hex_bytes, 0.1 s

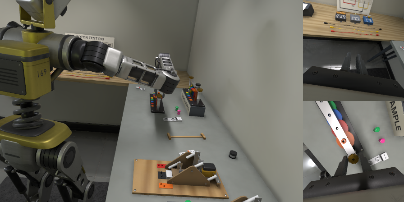R 91 431 1183, 1 100 8, 97 0 -22, 35. L -642 282 1335, 15 62 77, 98 0 -19, 17. Base. Camera 535, 4 37 93, 99 -10 0

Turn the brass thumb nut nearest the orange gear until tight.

7FD7FF8008097CD7FFAEF800800800800800800D92800800800
